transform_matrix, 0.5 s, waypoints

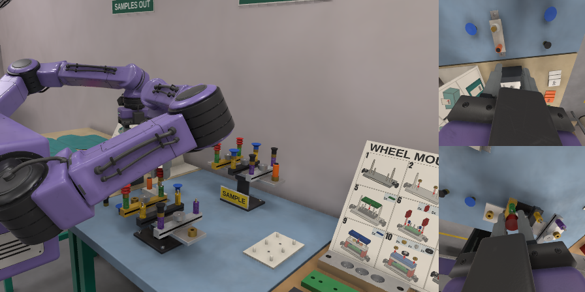R 442 -54 147, 1 0 -100, 54 -84 1, 24. L 492 147 172, 0 -1 -100, -96 27 0, 38. Base. Camera -80 -779 477, 69 67 -27, 70 -71 4
right matrix: 0.839 0.544 0.008 0.442 0.544 -0.839 -0.002 -0.054 0.005 0.006 -1.000 0.147; gripper: 0.024
left matrix: -0.267 -0.964 0.001 0.492 -0.964 0.267 -0.005 0.147 0.005 -0.002 -1.000 0.172; gripper: 0.038
base: 0.000 0.000 0.000

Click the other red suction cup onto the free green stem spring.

right matrix: 0.842 0.540 0.002 0.443 0.540 -0.842 0.002 -0.055 0.003 0.000 -1.000 0.142; gripper: 0.000
left matrix: -0.267 -0.964 0.001 0.493 -0.964 0.267 -0.005 0.146 0.005 -0.002 -1.000 0.172
